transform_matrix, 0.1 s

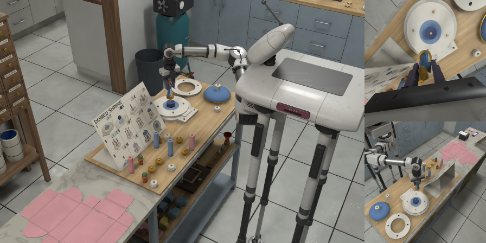R 751 -106 225, -1 0 -100, -45 -89 0, 31. Base. Camera -309 1522 1477, 41 -68 -61, -86 -52 0
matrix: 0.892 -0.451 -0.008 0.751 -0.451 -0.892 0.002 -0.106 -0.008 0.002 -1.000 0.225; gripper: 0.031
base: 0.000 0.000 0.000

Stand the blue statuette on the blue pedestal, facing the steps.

matrix: 0.751 -0.660 -0.004 0.774 -0.660 -0.751 -0.004 -0.147 0.000 0.006 -1.000 0.208; gripper: 0.000
